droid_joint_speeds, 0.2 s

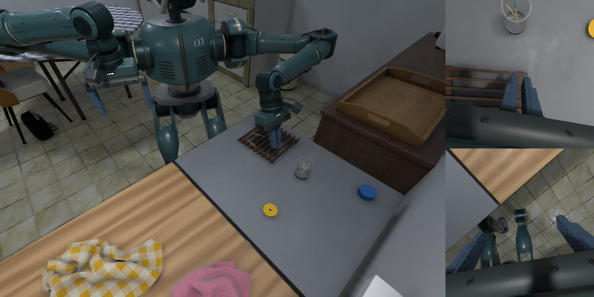R joints 133 47 -104 110 -56 97 -118, 372 -188 258, 0 0 -100, 0 -100 0, 110. L joints 102 57 -101 121 -105 84 -93, 450 243 83, 32 12 -94, 36 -93 0, 7. Torso joints 249. Base. Camera 922 -56 602, -68 17 -71, 25 97 -1

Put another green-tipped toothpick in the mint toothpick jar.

[0.00, 0.00, 0.00, 0.00, 0.00, 0.00, 0.00, 0.00, -0.15, -0.13, 0.14, -0.13, 0.95, 0.11, -0.24, 0.92, 0.000, 0.000, 0.000, 0.00]
